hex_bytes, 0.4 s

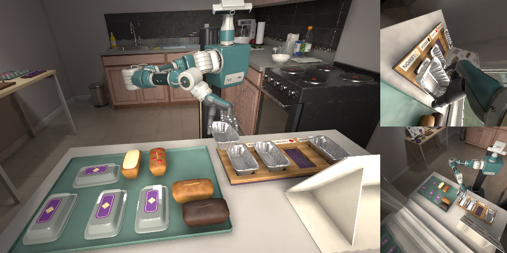R 110 367 624, 6 85 -52, 100 -2 10, 62, tips 15 -6 125, 15 97 125, 6 45 66, -10 42 59, -21 40 54. Base. Camera 516, -2 49 87, 100 4 0

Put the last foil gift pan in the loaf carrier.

782D8586D8018107E3836800800800800800800800800800800800800800800800800800800
